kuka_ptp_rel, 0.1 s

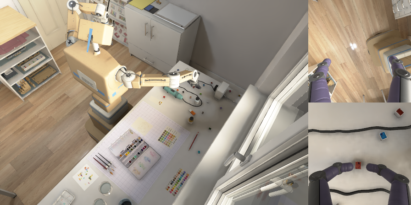R joints 100 57 -125 58 -40 15 -169, 531 -568 21, 42 1 -91, 1 -100 0, 25, tips 0 -21 130, 0 21 131. L joints 131 40 -112 112 -83 28 -132, 370 291 192, 0 0 -100, -34 -94 0, 126, tips 0 75 146, 0 -74 147. Torso joints 397. Base. Camera -565 -926 1406, 45 32 -84, 61 -79 2

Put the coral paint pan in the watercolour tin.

R: PTP_REL {A1 -0.11, A2 -0.25, A3 0.00, A4 -0.34, A5 0.03, A6 0.16, A7 0.03}
R: GRIP(24.9)
